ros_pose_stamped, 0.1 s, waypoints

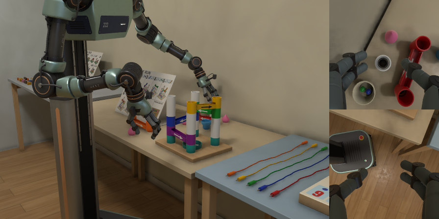R 333 -175 166, 6 35 -94, 99 -12 1, 55, tips 0 -37 146, 12 35 147, -12 36 146. L 394 611 112, 50 -6 -87, -13 -99 0, 57, tips 0 38 145, 12 -37 147, -12 -36 147. Base. Camera 824 -1226 566, -36 90 -26, 93 37 -1
right_pose: {position: {x: 0.3330, y: -0.1749, z: 0.1664}, orientation: {x: -0.736, y: -0.653, z: -0.138, w: 0.113}}
right_gripper: {position: 0.0555}
right_thumb: {thumb_x: 0.0000, thumb_y: -0.0371, thumb_z: 0.1458}
right_index: {index_x: 0.0115, index_y: 0.0354, index_z: 0.1467}
right_middle: {middle_x: -0.0115, middle_y: 0.0357, middle_z: 0.1464}
left_pose: {position: {x: 0.3941, y: 0.6106, z: 0.1123}, orientation: {x: 0.964, y: -0.065, z: 0.259, w: 0.016}}
left_gripper: {position: 0.0571}
left_thumb: {thumb_x: 0.0000, thumb_y: 0.0377, thumb_z: 0.1454}
left_index: {index_x: 0.0115, index_y: -0.0367, index_z: 0.1467}
left_middle: {middle_x: -0.0115, middle_y: -0.0364, middle_z: 0.1467}
base: {forward: 0.0000, left: 0.0000, turn_left: 0.000}

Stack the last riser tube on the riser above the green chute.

right_pose: {position: {x: 0.3333, y: -0.1749, z: 0.1551}, orientation: {x: -0.737, y: -0.651, z: -0.141, w: 0.114}}
right_gripper: {position: 0.0566}
right_thumb: {thumb_x: 0.0000, thumb_y: -0.0378, thumb_z: 0.1458}
right_index: {index_x: 0.0115, index_y: 0.0358, index_z: 0.1468}
right_middle: {middle_x: -0.0115, middle_y: 0.0362, middle_z: 0.1466}
left_pose: {position: {x: 0.3941, y: 0.6105, z: 0.1015}, orientation: {x: 0.963, y: -0.068, z: 0.259, w: 0.018}}
left_index: {index_x: 0.0115, index_y: -0.0366, index_z: 0.1467}
left_middle: {middle_x: -0.0115, middle_y: -0.0367, middle_z: 0.1467}
base: {forward: -0.0003, left: -0.0001, turn_left: 0.001}
